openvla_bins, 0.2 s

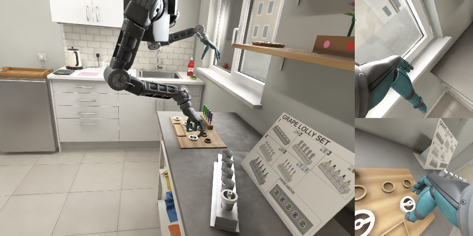R 90 78 1179, -8 92 37, 76 29 -58, 62, tips 15 8 124, 24 84 125, 6 87 125, -10 40 66. L 246 -448 1624, -8 92 37, -98 -14 12, 96, tips 15 12 123, 21 -106 124, 4 -106 125, -13 -107 122. Base. Camera 553, 8 -92 -37

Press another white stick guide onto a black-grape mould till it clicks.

128 139 130 127 128 128 140 128 131 128 128 124 128 128 125 128 128 128 128 128 128 128 128 128 128 255 128 128 128 128 128 128 128 128 128 128 128 128 128 128 128
